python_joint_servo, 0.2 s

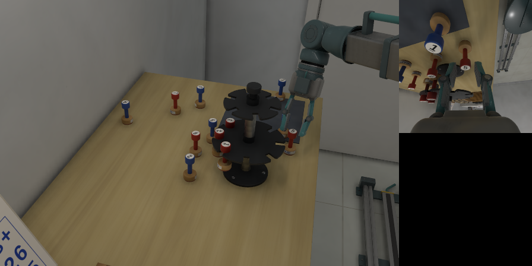R joints 43 80 79 79 22 -93 60, 518 -325 72, 11 41 -91, -97 26 0, 36. Torso joints 715. Base. Camera 526 562 664, 21 -79 -58, -96 -27 1
arm.servo_j([0.756, 1.403, 0.079, 0.079, 0.381, -1.619, 1.054])
arm.gripper.move(0.036)
torso.move(0.715)
base.move(0.000, 0.000, 0.000)

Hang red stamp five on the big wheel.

arm.servo_j([0.756, 1.391, 0.080, 0.080, 0.380, -1.609, 1.050])
arm.gripper.move(0.014)
